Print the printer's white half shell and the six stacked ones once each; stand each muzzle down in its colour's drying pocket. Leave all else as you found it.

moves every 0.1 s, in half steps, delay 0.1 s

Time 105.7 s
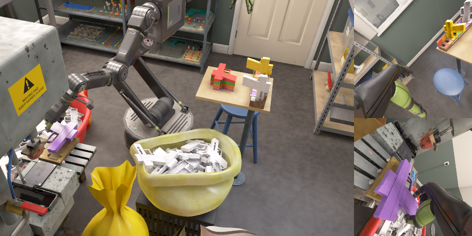C540 R384730494465591522450501414028t516517624i516575626m506545562r490543556l478542551e441707571 L607680715500600501412500548096t515512623i521394624m504394625r487393622l472396602e565660794

R496518474500498502500
R500518490
R500512498
R502508500500500500500t502517497i501483496
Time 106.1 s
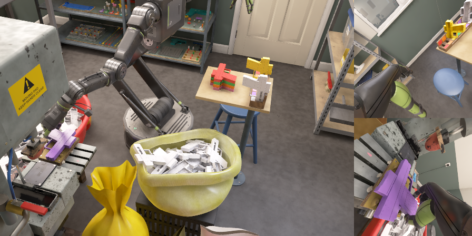C540 R383734489464591522451501413028t516517624i516575626m506545562r490543556l478542551e440702569 L607680715500600501412500548096t515512623i521394624m504394625r487393622l472396602e565660794

R502504500t501506499i500494499
Rt500499500i500501500
Rt500497500i501503500
Rt500495500i501505500
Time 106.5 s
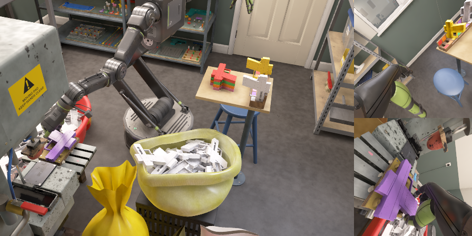C540 R383736489464591522450501413031t516515624i516577626m506545562r490543556l478542551e440702569 L607680715500600501412500548096t515512623i521394624m504394625r487393622l472396602e565660794

Rt500493500i500508500m500499505r500498504l500498504
Rt499495500i499506500m500498507r500499503l500499503
Ri499503500m500499508r500498506l501498506
R504494501t499500500m500500506r500499504l500500503
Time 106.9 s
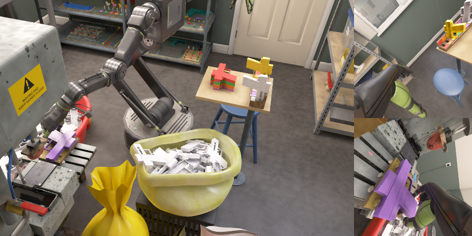C540 R383736489464591522450501413040t515508624i516585626m507543569r490541560l478540555e440702569 L607680715500600501412500548096t515512623i521394624m504394625r487393622l472396602e565660794

R511476497t500501500m500500505l500500503
R518454492r500500502l500500502
R521444489r500500502
R521448491r500500502
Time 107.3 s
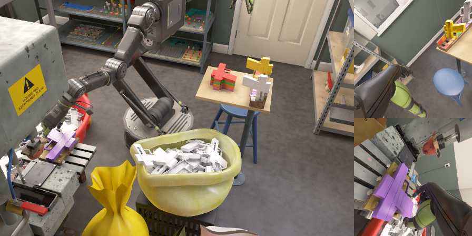C540 R385729488464591522451501413040t515509624i515585626m506543574r490540563l478540558e441701568 L607680715500600501412500548096t515512623i521394624m504394625r487393622l472396602e565660794

R514466495r500500502l501500501
Rr500500502
R502498500
Rl500499501
R503496503t500499500i500501500
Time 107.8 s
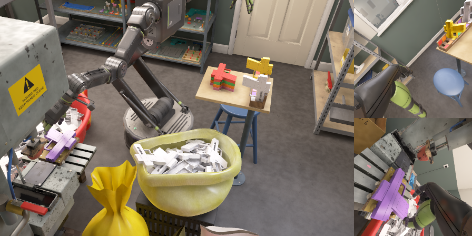C540 R387724487464591522451501413040t515509624i515585626m506543574r490540566l479540559e441698566 L607680715500600501412500548096t515512623i521394624m504394625r487393622l472396602e565660794

R512484511494498501500
R521468524485494501500
R532450539480490499500
R539436551473488500500
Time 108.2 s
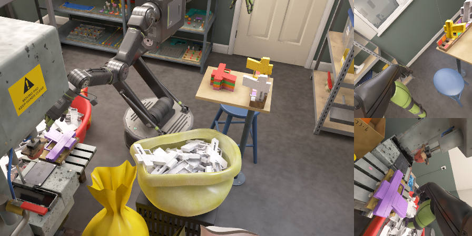C540 R390720490463592514453495412041t515509624i515585626m506543574r490540566l478539560e443703568 L607680715500600501412500548096t515512623i521394624m504394625r487393622l472396602e565660794

R545426559467488500500
R552414564463486499500e523552539
R555404555459482498500
R550398531457482500500
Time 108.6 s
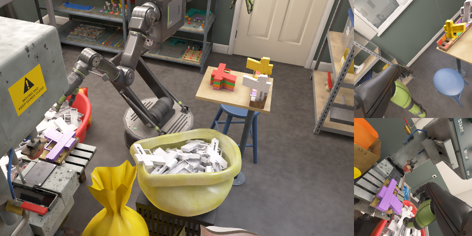C540 R400703501464592486462472412041t515509624i515585626m506543574r490540566l478539560e448716576 L607680715500600501412500548096t515512623i521394624m504394625r487393622l472396602e565660794

R546392505457482500500
R543386484455482499500
R540386473455482499500
R541384469453480499500
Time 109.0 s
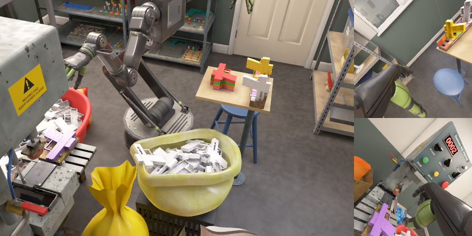C540 R410679500468582451474443422041t515509624i515585626m506543574r490540566l478539560e452716576 L607680715500600501412500548096t515512623i521394624m504394625r487393622l472396602e565660794

R535394465455482499500
R526414463463486499500
R513440456475490500500
R499470452487494501500
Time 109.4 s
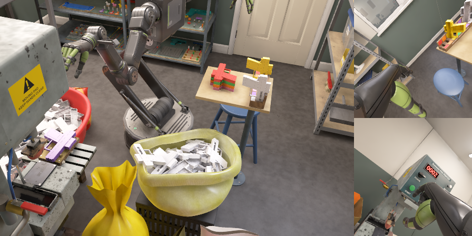C540 R416657491476563426482423440041t515509624i515585626m506543574r490540566l478539560e453711570 L607680715500600501412500548096t515512623i521394624m504394625r487393622l472396602e565660794

R494490459
R493498471
R496498484
R500498498i499501500
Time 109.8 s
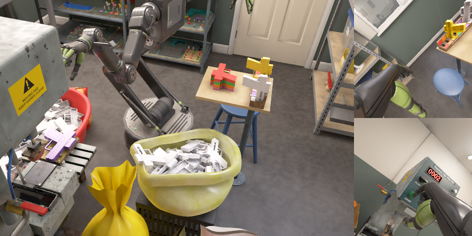C540 R415655483478561424483420442040t515509624i516584626m506543574r490540566l478539560e451707568 L607680715500600501412500548096t515512623i521394624m504394625r487393622l472396602e565660794

R505500514
R511502531i499503500
R513510547502496507500t500502500i500497500
R509518554503490519500t500509500i501489500m500500499r500500498l500500498e486534532
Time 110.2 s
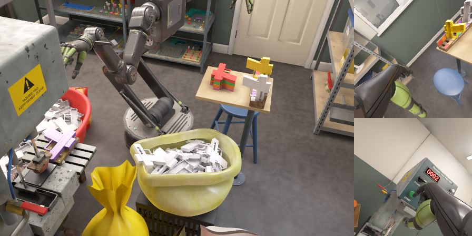C540 R417656489477560424485420441040t515509624i515584626m506543574r490540566l478539560e452710570 L607680715500600501412500548096t515512623i521394624m504394625r487393622l472396602e565660794

R503534548506480532500t500504500i500497500m499500500r499500500l501500500
R492548533509472546500t500508499i500494499r500500499l501500500
R484558523511466554500t500498500i500503500m500500501r500500501l500500501
R481562518511464556500i500503500
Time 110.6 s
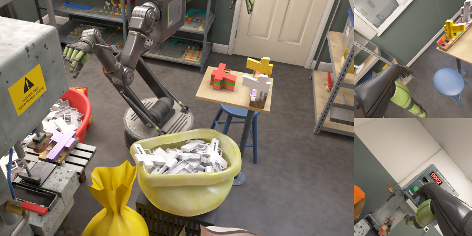C540 R415664496474557423516423438029t515516624i515577625m506543574r490540565l479539559e447716577 L607680715500600500412500548096t515512623i521394624m504394625r487393622l472396602e565660794

R481562518510464558500
R481562520512464561500
R480562522512464561500
R481562520512464559500e452498544
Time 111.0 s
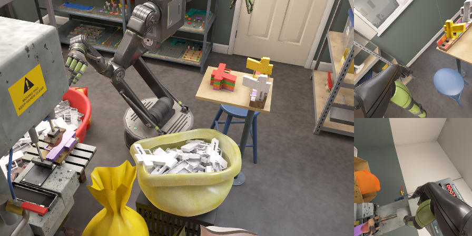C540 R410679501471551419567450445035t515512624i515581625m506543574r490540566l478539560e431720593 L607680715500600500412500548096t515512623i521394624m504394625r487393622l472396602e565660794

R483562518512464559500
R484562517510464558500
R483566512508470549500
R484572506506476541500
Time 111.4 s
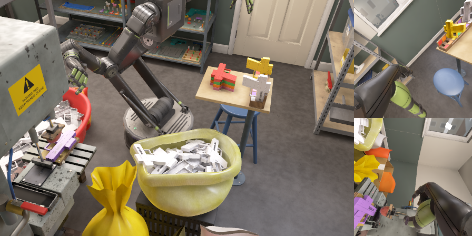C540 R406691505472545416591484461035t515512624i515581625m506543574r490540566l478539560e424719600 L607680715500600500412500548096t515512623i521394624m504394625r487393622l472396602e565660794

R489578495503484528500
R492582484499494514500
R495576480497498505500
R498552485e520516501
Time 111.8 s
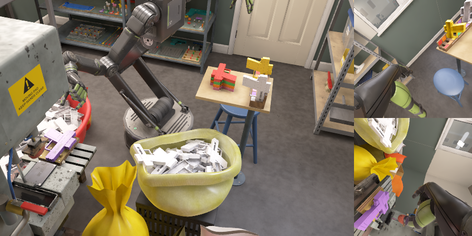C540 R403709503472541413595500470035t515512624i515581625m506543574r490540566l478539560e423721605 L607680715500600500412500548096t515512623i521394624m504394625r487393622l472396602e565660794

R500530492e515510498
hold
R502500500
hold
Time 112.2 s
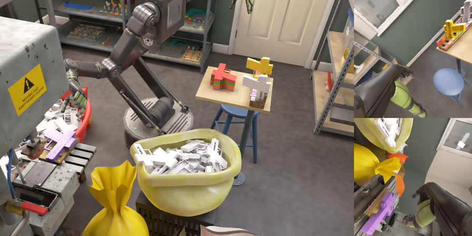C540 R403714502473541413595500470035t515512624i515581625m506543574r490540566l478539560e426724605 L607680715500600500412500548096t515512623i521394624m504394625r487393622l472396602e565660794

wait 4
R501508496496500501500
R500522492493500502500
R497544487486500505500
R497562481482500506500
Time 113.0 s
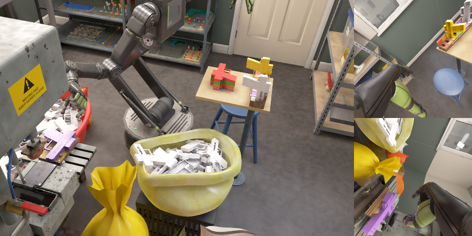C540 R402718500472537411595500470035t515512624i515581625m506543574r490540566l478539560e429726606 L607680715500600500412500548096t515512623i521394624m504394625r487393622l472396602e565660794

R495566478482502506500
R495558480486502505500
R498548485491500502500
R499536489496500501500
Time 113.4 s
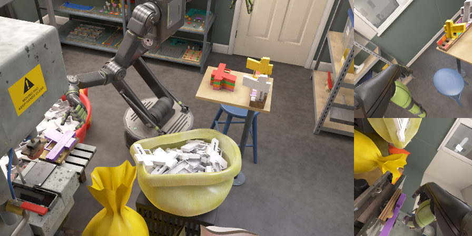C540 R401730496470526408595500469035t515512624i515581625m506543574r490540566l478539560e433728605 L607680715500600500412500548096t515512623i521394624m504394625r487393622l472396602e565660794

R498522491
R499512496
R500504498
hold
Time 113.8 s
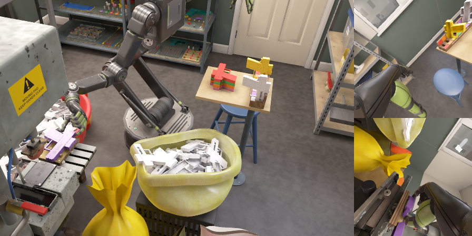C540 R400736495470524408595500469035t515512624i515581625m506543574r490540566l478539560e435729604 L607680715500600500412500548096t515512623i521394624m504394625r487393622l472396602e565660794

hold
Rt500506500i500495500
hold
Ri500495500
Rt500504500i500495500
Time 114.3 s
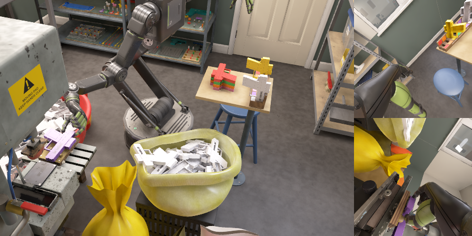C540 R400736495470524408595500469028t515517624i515577625m506543574r490540566l478539560e435729604 L607680715500600500412500548096t515512623i521394624m504394625r487393622l472396602e565660794

Rt500504500i500495500
hold
Rt501513498i502487498m500500497r500500498l501500498
Rt502521495i503479495r500500497
Rt502524494i503476494m500500497r500500497l501501497
R502494499t502526493i503474492m500500497r500500497
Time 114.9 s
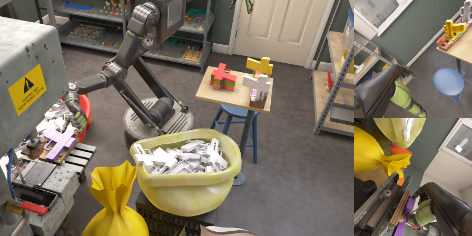C540 R400736495470524408595500469024t515520624i516574626m506543572r490540564l479539558e435728604 L607680715500600500412500548096t515512623i521394624m504394625r487393622l472396602e565660794

R502486499m500500497r500500497l501500498
R503470503m500500497r500500497l500500498
R504456507i502475493m500500497r500500497l500500498
R507450514
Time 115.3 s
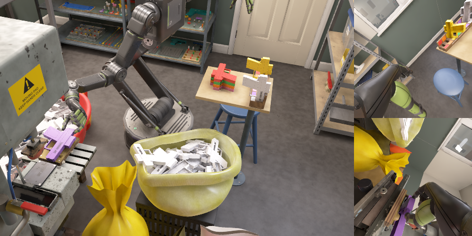C540 R401732495470524408595500469023t515520624i516573625m506543568r490540560l479540555e434728604 L607680715500600501412500548096t515512623i521394624m504394625r487393622l472396602e565660794

R509448521m500500497r500501497l500501498e497502512
R509456523e500504510
R506470516
R504486507m500501498r500501499l500501498
